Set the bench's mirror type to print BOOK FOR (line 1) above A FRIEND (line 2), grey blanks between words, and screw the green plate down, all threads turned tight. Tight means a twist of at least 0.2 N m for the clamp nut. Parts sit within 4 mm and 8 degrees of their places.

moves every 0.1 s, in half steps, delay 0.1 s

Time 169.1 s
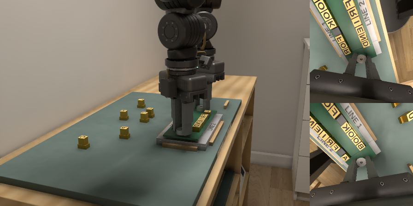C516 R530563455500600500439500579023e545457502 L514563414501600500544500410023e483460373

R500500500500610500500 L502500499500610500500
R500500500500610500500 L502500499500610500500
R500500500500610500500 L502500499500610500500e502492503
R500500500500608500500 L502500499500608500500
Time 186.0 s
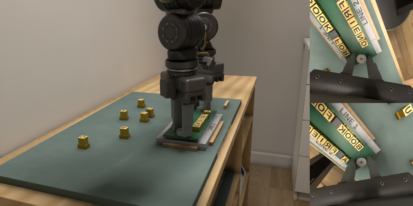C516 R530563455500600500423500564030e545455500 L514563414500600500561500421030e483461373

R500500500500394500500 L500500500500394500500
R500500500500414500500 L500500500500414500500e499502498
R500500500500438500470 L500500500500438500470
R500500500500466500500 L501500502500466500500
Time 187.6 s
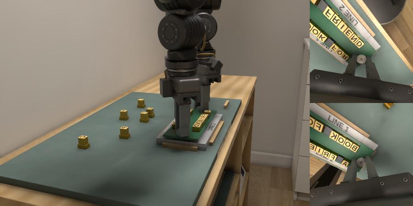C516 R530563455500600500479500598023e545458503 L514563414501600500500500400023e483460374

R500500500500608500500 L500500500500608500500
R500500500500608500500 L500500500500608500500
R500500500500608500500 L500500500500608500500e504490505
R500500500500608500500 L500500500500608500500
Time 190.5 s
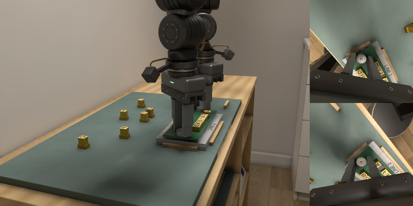C516 R530563455500600500568500427030e546468507 L514563414500600500449500586030e486454377

R500500500500390500500e500482493 L500500500500390500500e496504498
R500500500500390500500 L500500500500390500500
R502500499500390500500 L500500500500390500500
R501500502500390500500 L500500500500390500500
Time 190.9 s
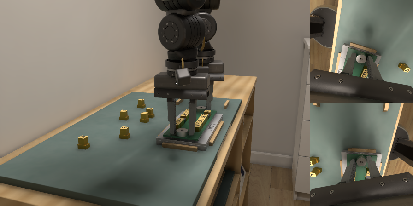C516 R530563455500600500600500502030e545464506 L514563414500600500402500519030e485455376

R500498500500388500500e500480493 L500500500500390500500e500504500
R500500500500388500500 L500500500500388500500
R502500499500390500500 L502498499498388501500
R500500500500390500500e500484493 L502498499500390500500
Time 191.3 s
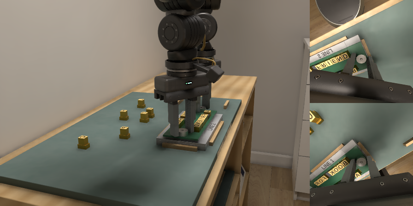C516 R530564455500600500565500576030e545461504 L514563414500600500420500440030e484457375

R500500500500394500500 L500500500500394500500
R500498500500414500500 L500500500500412500500e500504500
R500498500500438500470 L500500500500438500470
R500500500500466500500 L500500500500466500500
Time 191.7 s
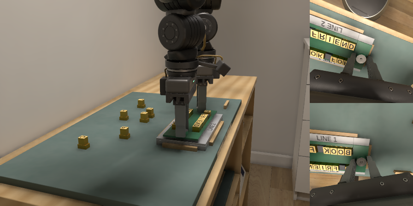C516 R530563455500600501496499600030e545458502 L514563414500600500484500401028e483459374

hold
R500500500500498500500
R500500500500508500500 L500500500500508500500
R500500500500544500500 L500500500500546500500
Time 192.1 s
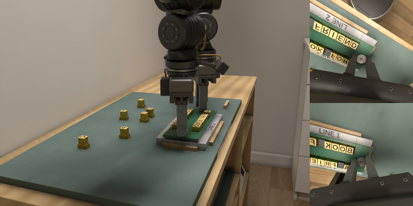C516 R530563455500600500493500600023e545458502 L514563414500600500487500401023e483459373

R500500500500584500500e501506504 L500500500500584500500
R500500500500604500500 L500500500498602501500e506488511
R500500500500608500500 L500500500498608501500
R500500500500608500500 L500500500500608500500
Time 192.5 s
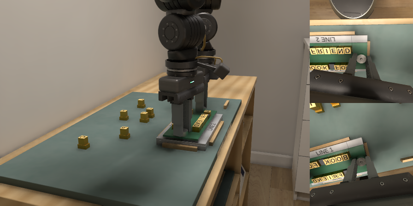C516 R530563455500600500550500587024e545459503 L514563414500600499433500426023e484458374

R500500500500608500500 L500500500500606500500e502490503
R500500500500608500500 L500500500500608500500
R500500500500602500500e501512504 L500500500500604500500
R500500500500584500500 L500500500500588500500
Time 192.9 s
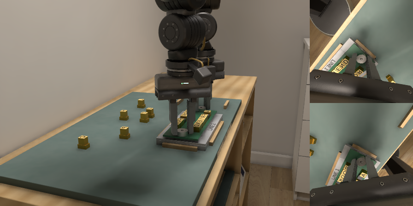C516 R530563455500600500599500516025e545464506 L514563414500600499400500505026e485456376

R500500500500560500500 L502500499500562500500
R500500500500534500500 L500500500500534500500
R500500500
hold
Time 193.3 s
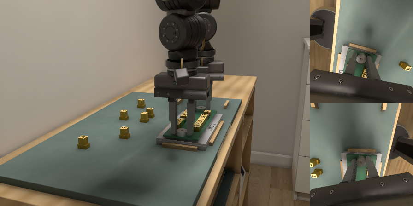C516 R530563455500600500599500487025e545465506 L514563414500600499406500534024e485456376

hold
R500500500500500500510 L500500500500500500510
R500500500500500500505 L500500500500500500506
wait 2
R500490500 L502488499
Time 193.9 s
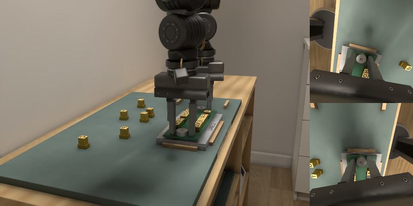C516 R530563455500600500599500487030e545465506 L514563414500600499406500534030e485456376

R500468500 L502466499
R504452509 L494452492e506454478
R511450527 L480450480e502454460
R515446549500500500530 L465446467500500500530e500452437
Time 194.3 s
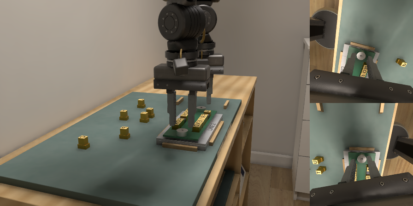C516 R530557456500600500599500487030e547460507 L513557413500600500406500534030e486450374

R519440568 L452440456e500452417
R523440580 L444440450e504454409
R526446583 L442444447e506462410
R523458573 L450458450e506474422
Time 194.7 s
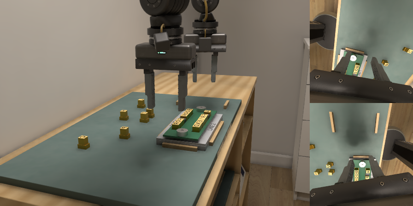C516 R534545470500600500599500487047e558450520 L503545404500600500406500534060e486440357

R518474557 L460476460e505486444
R511488537 L471488475
R503496518 L487496490
hold
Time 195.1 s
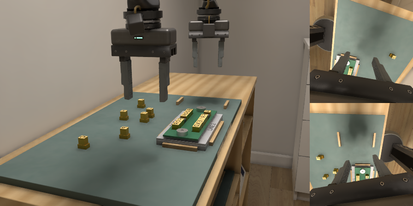C516 R539538482500600500599500487060e570446530 L494538396500600500406500534060e487437344

hold
hold
hold
hold
